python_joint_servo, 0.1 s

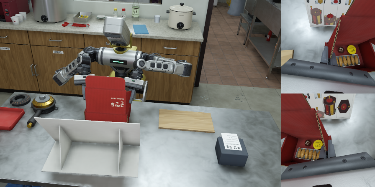R joints 77 20 -45 100 -131 98 34, 553 -60 934, 64 24 -73, 38 -93 2, 3. L joints 108 50 -86 111 -107 77 53, 528 176 933, 68 -10 -73, -18 -98 -2, 3. Torso joints 198. Base. Camera 1643 428 1706, -83 -14 -53, -19 98 3
right.servo_j([1.337, 0.354, -0.789, 1.739, -2.281, 1.718, 0.596])
right.gripper.move(0.003)
left.servo_j([1.893, 0.879, -1.502, 1.941, -1.868, 1.337, 0.920])
left.gripper.move(0.003)
torso.move(0.198)
base.move(0.000, 0.000, 0.000)

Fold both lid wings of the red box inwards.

right.servo_j([1.376, 0.351, -0.898, 1.797, -2.368, 1.737, 0.825])
left.servo_j([1.904, 0.817, -1.532, 1.998, -1.998, 1.428, 1.175])
torso.move(0.197)
